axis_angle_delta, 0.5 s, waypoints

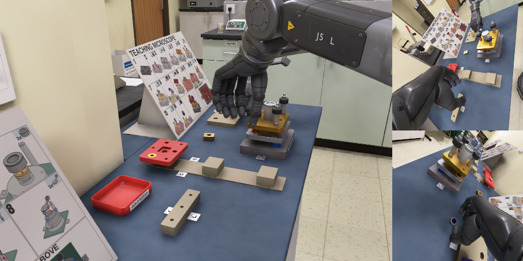R 518 -176 20, -1 0 -100, 0 100 0, 18, tips 16 23 106, 17 70 107, 6 44 73, -10 40 66, -21 39 59. L 420 299 202, 0 0 -100, -71 71 0, 36, tips 15 -21 124, 21 -72 125, 4 -72 125, -12 -73 122, -27 -75 109. Base. Camera 265 906 439, 36 -84 -40, -92 -38 -2

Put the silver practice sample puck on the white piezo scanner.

right position: 0.0 -0.1 -1.4; rotation: -0.51 -0.85 -0.10 0.6; gripper: 1.9; thumb: 0.0 0.0 0.0; index: 0.0 0.0 0.0; middle: 0.0 0.0 0.1; ring: 0.0 0.0 0.0; little: 0.0 0.0 0.0
left position: 0.0 0.0 0.0; gripper: 3.6; thumb: 0.0 0.0 0.0; index: 0.0 0.0 0.0; middle: 0.0 0.1 0.0; ring: 0.0 0.0 0.0; little: 0.0 0.0 0.0
base: 0.0 0.0 0.0
